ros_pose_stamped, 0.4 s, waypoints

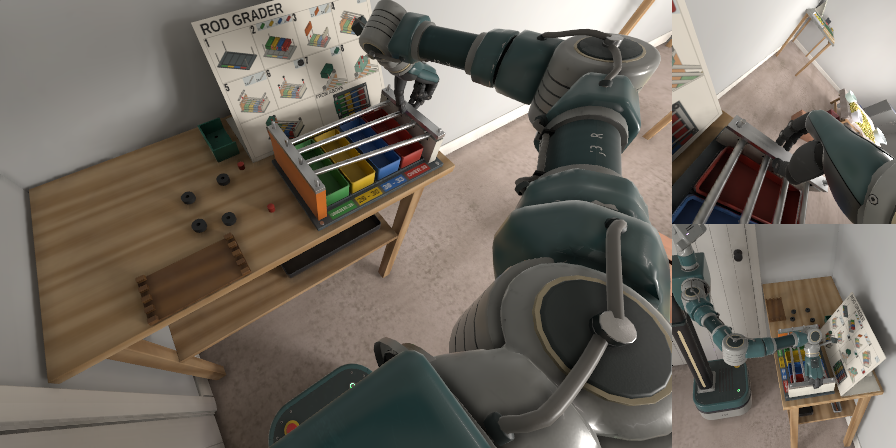R 541 -515 97, -7 -2 -100, 2 -100 2, 17, tips 15 31 124, 23 63 125, 7 62 125, -10 43 56, -22 42 51. Base. Head -32 59. Camera 110 -41 560, 44 -27 -85, -53 -85 0
pose: {position: {x: 0.5406, y: -0.5152, z: 0.0967}, orientation: {x: 0.999, y: 0.008, z: -0.035, w: 0.009}}
gripper: {position: 0.0171}
thumb: {thumb_x: 0.0151, thumb_y: 0.0306, thumb_z: 0.1239}
index: {index_x: 0.0235, index_y: 0.0629, index_z: 0.1251}
middle: {middle_x: 0.0065, middle_y: 0.0624, middle_z: 0.1251}
ring: {ring_x: -0.0098, ring_y: 0.0432, ring_z: 0.0555}
little: {little_x: -0.0220, little_y: 0.0420, little_z: 0.0508}
base: {forward: 0.0000, left: 0.0000, turn_left: 0.000}
head: {pan: -0.559, tilt: 1.022}

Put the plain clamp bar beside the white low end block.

pose: {position: {x: 0.5388, y: -0.5121, z: 0.0958}, orientation: {x: 0.999, y: 0.008, z: -0.034, w: 0.009}}
gripper: {position: 0.0023}
thumb: {thumb_x: 0.0157, thumb_y: 0.0445, thumb_z: 0.1201}
index: {index_x: 0.0227, index_y: 0.0567, index_z: 0.1233}
middle: {middle_x: 0.0059, middle_y: 0.0550, middle_z: 0.1225}
ring: {ring_x: -0.0100, ring_y: 0.0430, ring_z: 0.0556}
little: {little_x: -0.0214, little_y: 0.0415, little_z: 0.0509}
base: {forward: 0.0000, left: -0.0001, turn_left: -0.001}
